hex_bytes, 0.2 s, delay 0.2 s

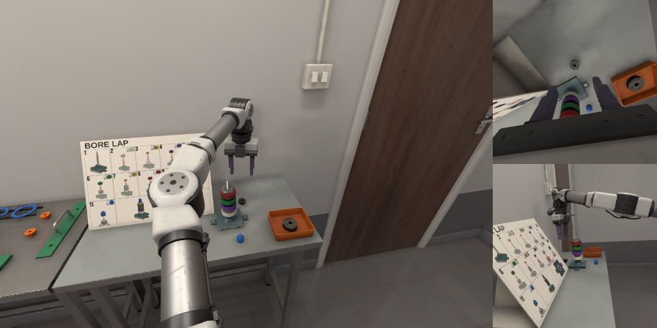R -17 399 645, 0 100 -1, 100 0 -10, 60. Base. Camera 552, 0 50 87, 100 0 0

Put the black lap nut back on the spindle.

8018039B980080080074D800800800
